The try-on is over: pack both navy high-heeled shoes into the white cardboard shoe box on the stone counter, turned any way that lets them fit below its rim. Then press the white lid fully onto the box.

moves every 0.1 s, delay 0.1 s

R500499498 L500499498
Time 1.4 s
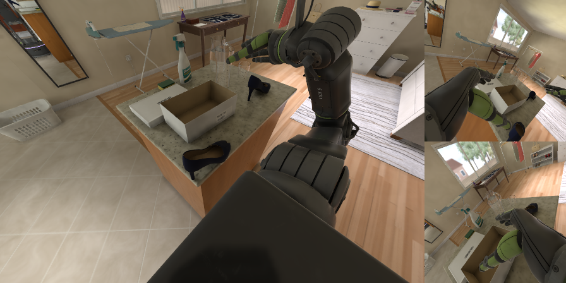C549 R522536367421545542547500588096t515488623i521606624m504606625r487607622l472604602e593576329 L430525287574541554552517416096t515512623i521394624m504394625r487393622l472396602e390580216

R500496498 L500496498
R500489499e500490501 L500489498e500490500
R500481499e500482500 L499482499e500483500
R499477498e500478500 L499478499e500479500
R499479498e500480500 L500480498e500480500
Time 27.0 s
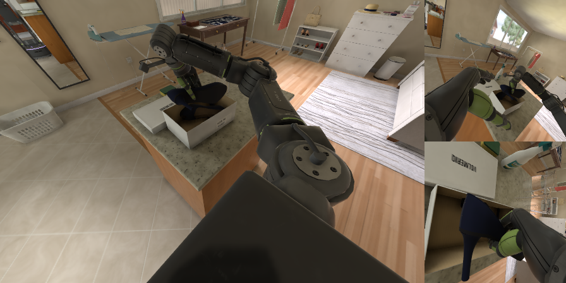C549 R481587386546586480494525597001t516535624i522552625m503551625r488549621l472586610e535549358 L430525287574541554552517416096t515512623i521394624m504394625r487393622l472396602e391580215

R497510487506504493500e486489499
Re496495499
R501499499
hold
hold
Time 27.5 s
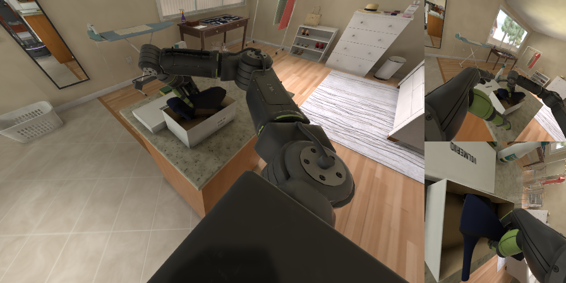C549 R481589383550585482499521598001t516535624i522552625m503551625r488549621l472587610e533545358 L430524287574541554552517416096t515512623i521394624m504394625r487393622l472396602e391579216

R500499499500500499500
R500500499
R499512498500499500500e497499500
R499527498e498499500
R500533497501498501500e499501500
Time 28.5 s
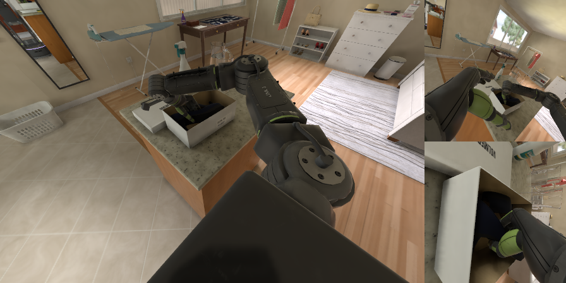C549 R480613380550585483497521598001t516535624i522552625m503551625r488549621l472587610e532549358 L430524287574541554552517416096t515512623i521394624m504394625r487393622l472396602e391579216

R500519497
R500517498
R501510498
hold
hold
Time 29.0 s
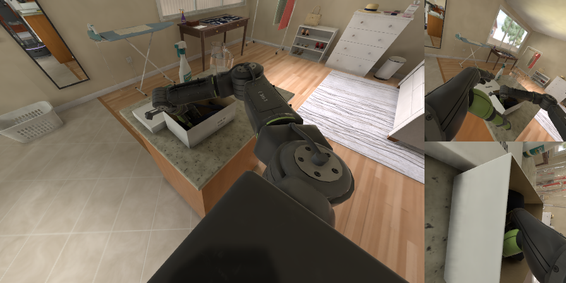C549 R480620380550585483497521598001t516535624i522552625m503551625r488549621l472587610e531553358 L430524287574541554552517416096t515512623i521394624m504394625r487393622l472396602e391579216

Rt502529487i497483492
hold
hold
hold
R501499499
hold
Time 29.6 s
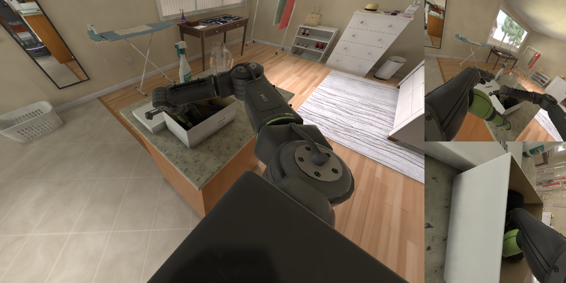C549 R480620380550585483497521598001t516534624i523551625m503551625r488549621l472588610e531553358 L430524287574541554552517416096t515512623i521394624m504394625r487393622l472396602e391579216

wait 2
Rt501517494i497490496m501497499r500497498l500501500
Rt500502500i500499500m500499500r500499500l500501500
Rt500498500i501502500m500502500r500502500l500502499
Rt500497500i501504500m499504500r500504500l500503499
Rt500492500i502515501m499514500r499514500l501504498
Rt500486500i499516500m500518500r500518500l500509497
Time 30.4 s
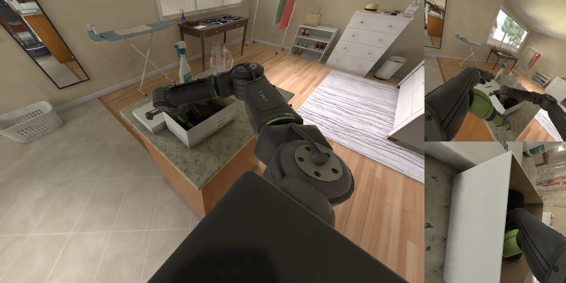C549 R481620380550585483497521598009t515531624i524555625m503554625r488553621l472589609e531553358 L430524287574541554552517416096t515512623i521394624m504394625r487393622l472396602e391579216

Rt500492500i499513499m501512500r499519501l501506498
Rt500499500i497506499m501506500r500508500l500503499
Ri498502500r500502500
Rl500496501
R501499499l500496501
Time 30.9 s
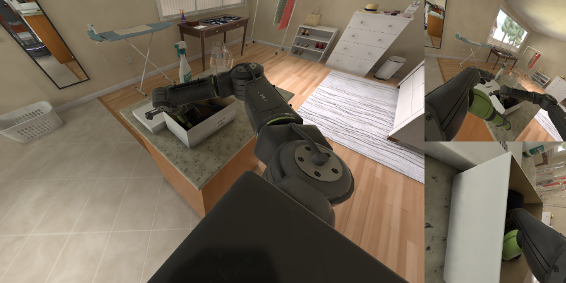C549 R480620380550585483497521598032t516523624i521571625m504570625r487571622l472592608e531553358 L430524287574541554552517416096t515512623i521394624m504394625r487393622l472396602e391579216

Rl500493501
Rl500493501
Rl500491501
Rl500491500
R500492499t499488500i500511500m500512500r500511500l500504500
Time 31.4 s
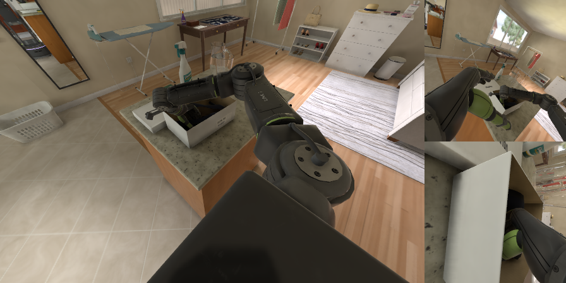C549 R481620380550585483497521598032t516523624i521570625m504570625r487571622l472580610e531553358 L430524287574541554552517416096t515512623i521394624m504394625r487393622l472396602e391579216

R499478500t499477500i500523500m500521501r500522500l500518496
R497465501t500472500i500529500m500530501r500528501l500523493
R496458501t501479499i500521499m501523500r500521500l500516493e499479499
R496456504500500502500t500486498m501515499r500512499
R494456510502502505500i500505499m500506499r500507499
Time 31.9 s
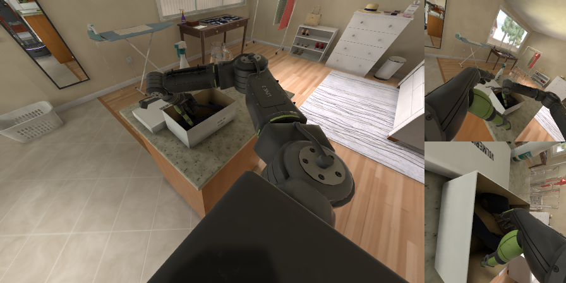C549 R479602382549586484497520598096t515492624i521602625m504604626r487602622l472604602e532545358 L430524287574541554552517416096t515512623i521394624m504394625r487393622l472396602e391579216

R493460518505505509500t500496499
R490467527509507515500
R489477536511511520500
R488487541510514522500
R487496543509516524500
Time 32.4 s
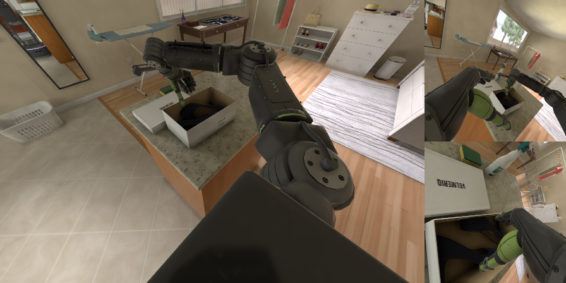C549 R471587401515599492512506599096t515488623i521606624m504606625r487606622l472604602e534541357 L430524287574541554552517416096t515512623i521394624m504394625r487393622l472396602e391579216

R488503544507518525500e498507501
R489508543506519525500e496510501
R490511542506519526500e494513502
R491514540506519526500e495514501
R492516539506518527500
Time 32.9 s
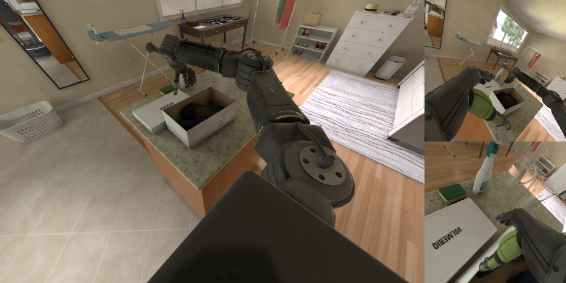C549 R464592423472596503541509591096t515488623i521606624m504606625r487606622l472604602e533547358 L430524287574541554552517416096t515512623i521394624m504394625r487393622l472396602e391579216

R492518538507518527500
R494520538508518527500
R494522536508517527500
R496524535508516527500
R497520527506513522500
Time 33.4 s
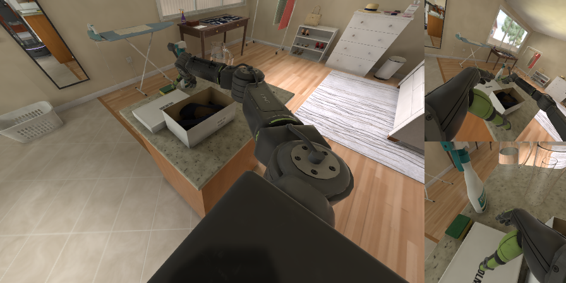C549 R459601445434569528559525576096t515488623i521606624m504606625r487606622l472604602e529558357 L430524287574541554552517416096t515512623i521394624m504394625r487393622l472396602e391579216

R498510512503507512500
R499502501
R500499497501501500500
hold
hold
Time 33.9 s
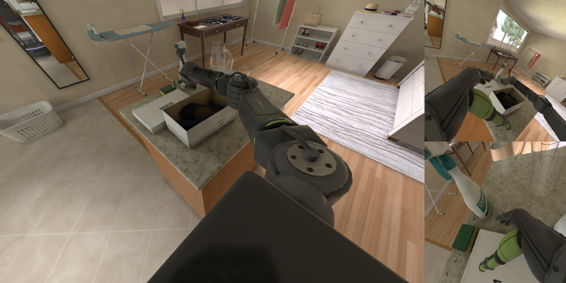C549 R458604449429561535561529573096t515488623i521606624m504606625r487606622l472604602e527561357 L430524287574541554552517416096t515512623i521394624m504394625r487393622l472396602e391579216

hold
hold
hold
hold
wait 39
R497510498e489502497
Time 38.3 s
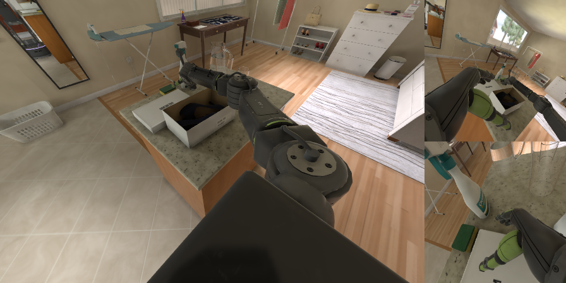C549 R458604449429561535561529573096t515488623i521606624m504606625r487606622l472604602e527561357 L430524287574541554552517416096t515512623i521394624m504394625r487393622l472396602e391579216

R494522496500499499500
R490522493500499498500
R487516489
R484506484
R484500480l499502499
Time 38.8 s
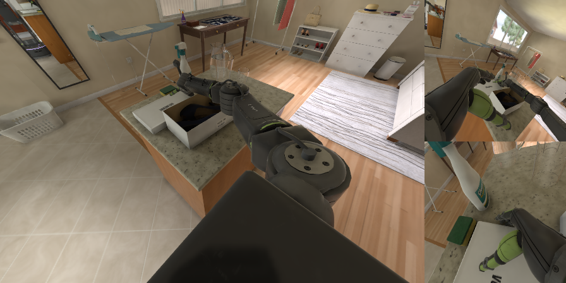C549 R452615445430563534561528574096t515488623i521606624m504606625r487606622l472605602e522566355 L430525287574541554552517416096t515512623i521394624m504394625r487393622l472396602e391580215

R482498478l499502499
R481498479
R480499479
R481499479
R482498479l500499501
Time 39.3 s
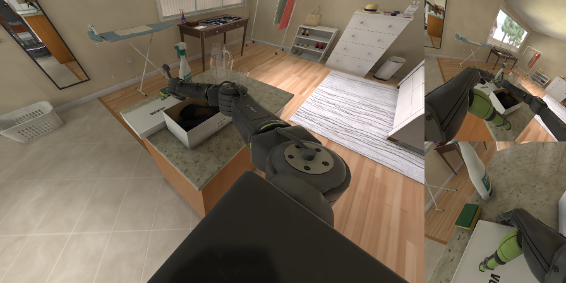C549 R441615433430563534561528574096t515488623i521606624m504606625r487607622l472607600e521566354 L430525287574541554552517416096t515512623i521394624m504394625r487393622l472396602e391580215

R482498479501500500500e490499498
R482498479l500496502e488498498
R482498480l500495503e488499497
R489498488
R497498495l501498501
